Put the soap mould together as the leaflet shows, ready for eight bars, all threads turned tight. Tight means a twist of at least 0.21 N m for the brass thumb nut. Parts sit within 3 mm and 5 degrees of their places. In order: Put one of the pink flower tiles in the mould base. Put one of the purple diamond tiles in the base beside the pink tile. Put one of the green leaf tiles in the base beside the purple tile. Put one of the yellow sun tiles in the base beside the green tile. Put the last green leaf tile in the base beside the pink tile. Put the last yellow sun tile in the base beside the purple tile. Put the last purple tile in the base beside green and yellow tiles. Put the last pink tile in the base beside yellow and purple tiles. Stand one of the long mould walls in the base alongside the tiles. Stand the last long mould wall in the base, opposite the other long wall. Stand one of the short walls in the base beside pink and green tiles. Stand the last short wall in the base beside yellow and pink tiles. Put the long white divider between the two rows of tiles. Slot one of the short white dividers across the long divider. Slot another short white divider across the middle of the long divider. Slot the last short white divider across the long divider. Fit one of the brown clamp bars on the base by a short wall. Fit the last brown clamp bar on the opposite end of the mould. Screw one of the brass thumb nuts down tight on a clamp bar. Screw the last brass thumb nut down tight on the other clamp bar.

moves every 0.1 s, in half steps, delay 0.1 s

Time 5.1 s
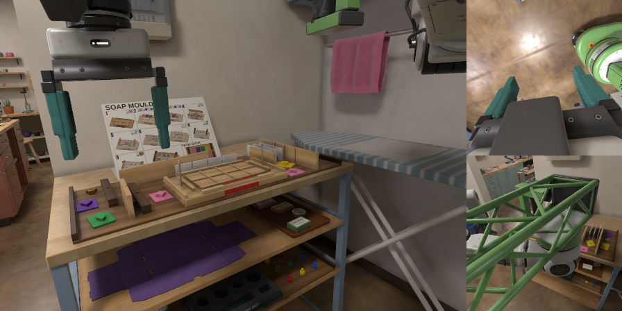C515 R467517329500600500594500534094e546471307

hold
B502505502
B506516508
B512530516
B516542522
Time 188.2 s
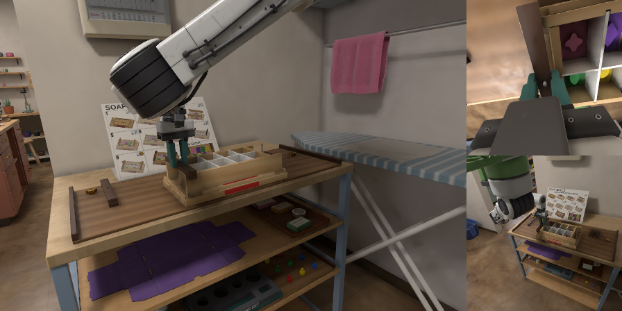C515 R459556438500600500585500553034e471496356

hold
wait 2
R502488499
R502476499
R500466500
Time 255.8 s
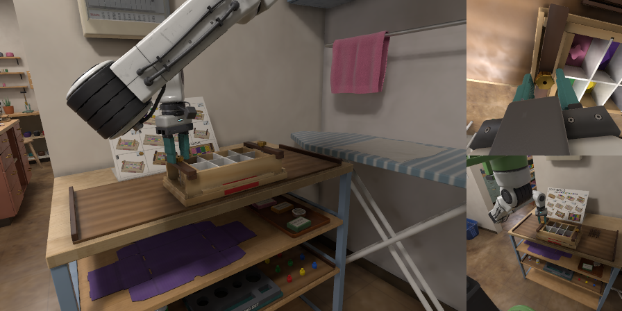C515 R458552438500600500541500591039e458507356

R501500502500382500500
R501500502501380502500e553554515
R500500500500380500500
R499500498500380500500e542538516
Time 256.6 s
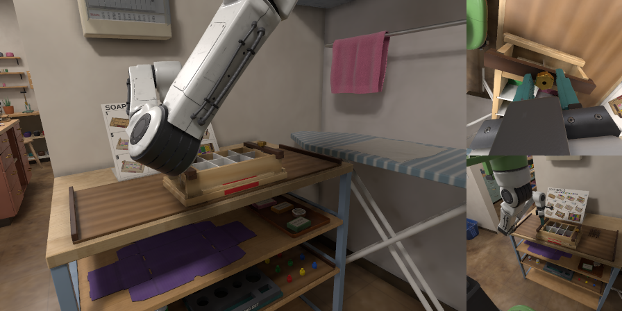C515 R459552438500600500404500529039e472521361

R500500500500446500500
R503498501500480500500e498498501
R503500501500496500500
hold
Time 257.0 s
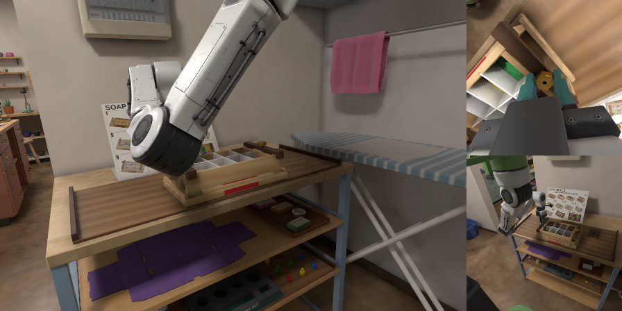C515 R459552438500600500400500496030e472521361

hold
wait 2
R500498500500534500500
R500498500500570500500e464468484
R498500501500596500500
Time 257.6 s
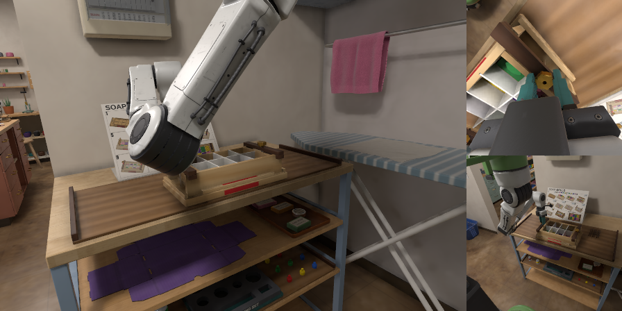C515 R459552438500600500401500512030e469518359

R498500501501610502500e445446481
R500500500501618502500
R499500498500620500500
R500498500500620500500e448438493
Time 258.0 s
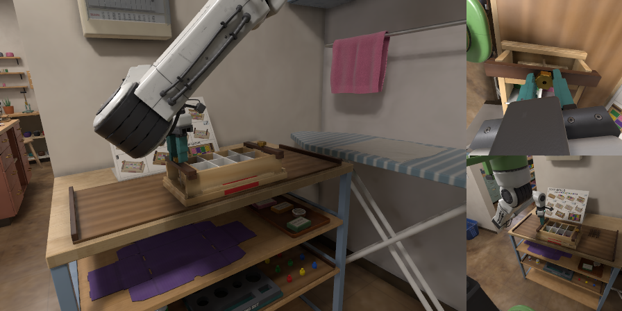C515 R459552438500600500439500579030e458507356

R500498500500618500500
R497498499500618500500
R497498499501620502500e459438501
R497498499501620502500
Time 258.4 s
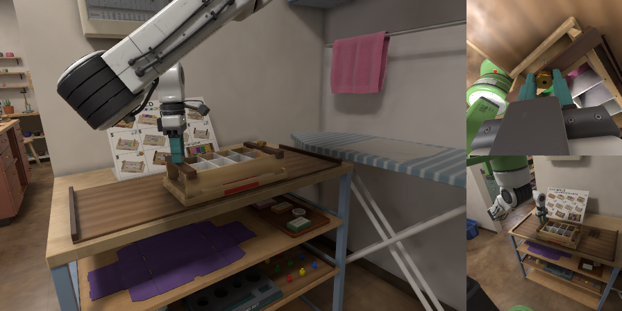C515 R459552438501600500520500598029e449495355

R498498501501620502500
R498498501501618502500
R498498501501618502500e470440512
R498498501500620500500
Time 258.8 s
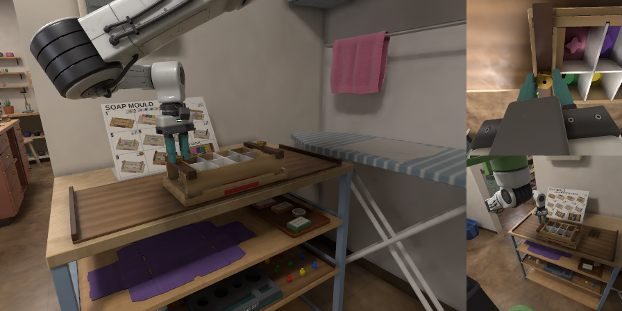C515 R459552438500600500587500549029e443484357

R498498501500620500500
R498498501501620502500
R498498501501620502500
R500498500501620502500e483452515
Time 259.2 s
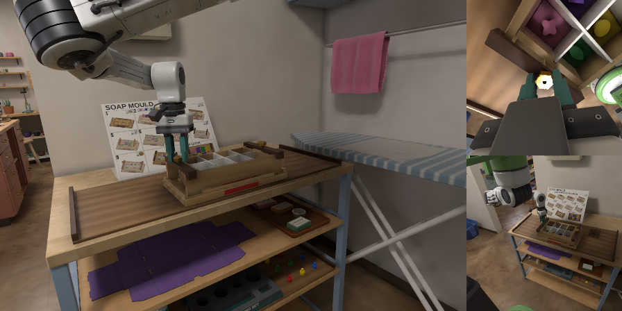C515 R459552438500600500594500466029e438474360

R500498500501618502500
R500498500500618500500
R500498500500620500500
R500498500500618500500e489458518
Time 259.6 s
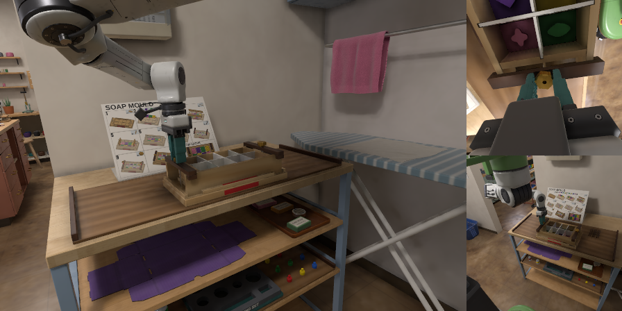C515 R459552438500600500536500407029e436465363

R500498500500614500500e495482509
R500498500500614500500
R500498500500614500510e502508495
R500498500500604500500e503510497
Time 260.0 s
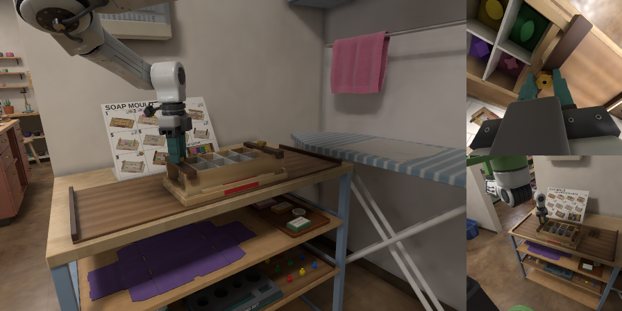C515 R459552438500600500455500411029e435462365

R500498500500590500500
R499498498500558500500
hold
R500500500500478500500
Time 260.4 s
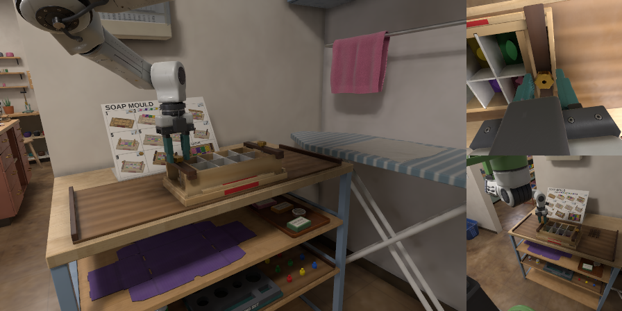C515 R459552438500600500416500446039e435462365

R500500500500440500500
R500500500500410500500
R502500499500392500500
R503500501501382502500
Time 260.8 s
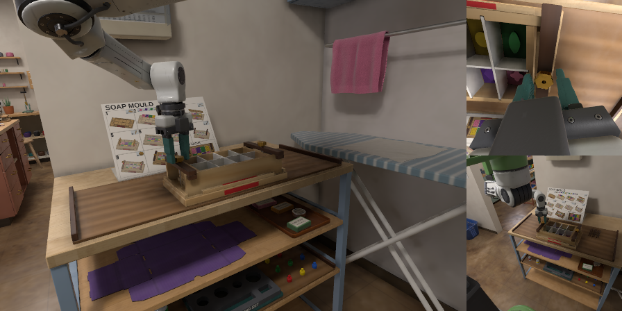C515 R458552438500600500449500414039e436468362

R500500500501380502500e512538483
R500500500500380500500
R500500500500382500500
R500500500500382500500
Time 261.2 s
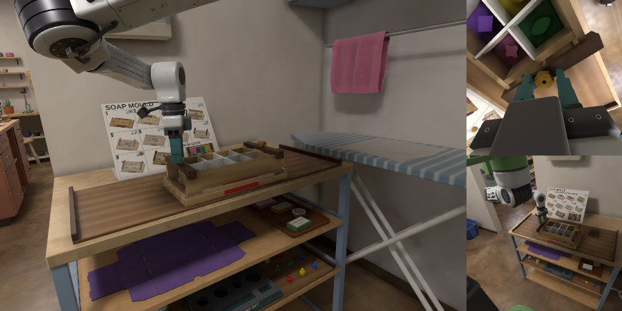C515 R459552438500600500532500405039e440477359

R500498500500380500500
R502500499500380500500
R502500499500380500500e523544492
R500500500500382500500
